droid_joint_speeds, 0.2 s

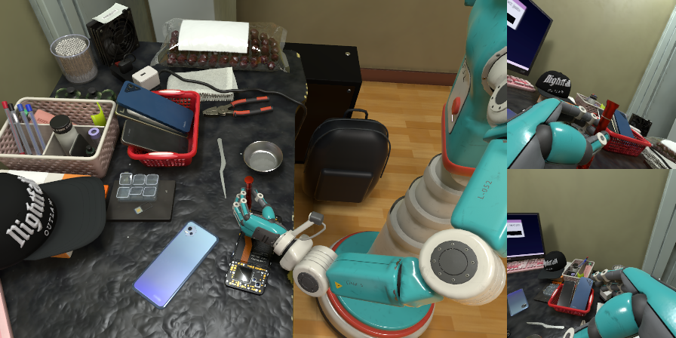R joints 84 44 -37 91 -89 71 -128, 423 -94 344, -5 79 -61, 99 10 5, 63, tips 10 -8 81, 14 69 82, 3 70 83, -8 70 80, -19 69 68. L joints 22 62 -51 76 45 46 95, 391 241 93, 48 -88 -1, -85 -46 -26, 6, tips 13 -25 81, 13 -42 84, 2 -40 83, -8 -39 81, -14 -26 40. Torso joints 299. Camera 300 585 632, 15 -59 -80, -96 -27 2

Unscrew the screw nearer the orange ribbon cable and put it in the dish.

[0.00, 0.00, 0.00, 0.00, 0.00, 0.00, 0.00, 0.00, 0.000, 0.000, 0.000, 0.000, 0.000, 0.000, 0.000, 0.000, 0.000, 0.000, 0.000, 0.000, 0.000, 0.000, 0.000, -0.67, -0.11, 0.70, 0.62, 0.96, -0.41, -1.26, 1.00, 0.000, 0.000, 0.000, 0.000, 0.000, 0.000, 0.000, 0.000, 0.000, 0.000, 0.000, 0.000, 0.000, 0.000, 0.000, 0.000]
